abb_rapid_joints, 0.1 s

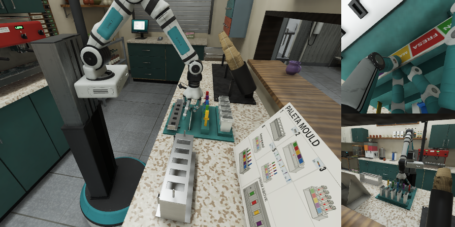R joints 7 35 110 0 35 5, 556 -63 65, 0 0 -100, 97 -22 0, 0, tips 0 -6 145, 102 -33 138, 6 7 147, -6 7 147, -103 -34 137. Torso joints 792. Base. Camera 403 -874 561, 3 84 -54, 100 -4 0
MoveAbsJ [7.4,34.9,110.0,0.1,35.1,5.5], vmax, fine, tool0;
g_MoveTo 0.2;
Set_thumb [0.0,-5.5,144.7];
Set_index [102.4,-33.4,138.2];
Set_middle [5.7,7.4,147.3];
Set_ring [-5.7,7.4,147.3];
Set_little [-103.4,-33.8,137.3];
Set_torso [791.5];
Set_base [0.0,0.0,0.0];

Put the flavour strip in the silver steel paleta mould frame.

MoveAbsJ [7.8,30.5,110.5,0.1,39.1,5.1], vmax, fine, tool0;
g_MoveTo 9.6;
Set_thumb [0.0,12.5,132.7];
Set_index [99.7,-32.4,140.5];
Set_middle [-7.2,-10.8,132.6];
Set_ring [7.2,-10.8,132.6];
Set_little [-99.0,-32.4,139.9];
Set_base [-0.1,0.1,0.0];
